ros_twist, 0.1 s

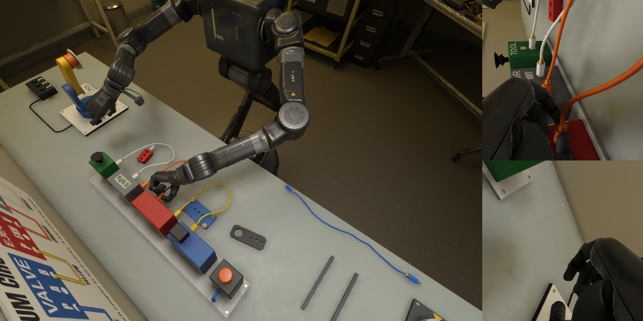R 573 -224 104, 5 -50 -87, 100 9 0, 16, tips 17 25 107, 17 68 108, 6 43 74, -10 40 66, -21 39 60. L 655 179 45, 72 -1 -69, 1 100 0, 2, tips 17 -34 106, 19 -59 109, 6 -43 67, -10 -40 59, -21 -39 54. Base. Camera 757 630 796, -44 -37 -82, -63 77 -1

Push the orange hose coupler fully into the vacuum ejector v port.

right_twist: {linear: {x: 0.000, y: 0.000, z: 0.000}, angular: {x: 0.00, y: 0.00, z: 0.00}}
right_gripper: {position: 0.016}
right_thumb: {thumb_x: 0.000, thumb_y: 0.000, thumb_z: 0.000}
right_index: {index_x: 0.000, index_y: 0.000, index_z: 0.000}
right_middle: {middle_x: 0.000, middle_y: 0.000, middle_z: 0.000}
right_ring: {ring_x: 0.000, ring_y: 0.000, ring_z: 0.000}
right_little: {little_x: 0.000, little_y: 0.000, little_z: 0.000}
left_twist: {linear: {x: 0.006, y: -0.001, z: 0.006}, angular: {x: 0.00, y: 0.00, z: 0.00}}
left_gripper: {position: 0.000}
left_thumb: {thumb_x: 0.000, thumb_y: 0.000, thumb_z: 0.000}
left_index: {index_x: 0.000, index_y: 0.000, index_z: 0.000}
left_middle: {middle_x: 0.000, middle_y: -0.010, middle_z: -0.015}
left_ring: {ring_x: 0.000, ring_y: 0.000, ring_z: 0.000}
left_little: {little_x: -0.005, little_y: -0.010, little_z: -0.007}
cmd_vel: {linear: {x: 0.000, y: 0.000}, angular: {z: 0.00}}
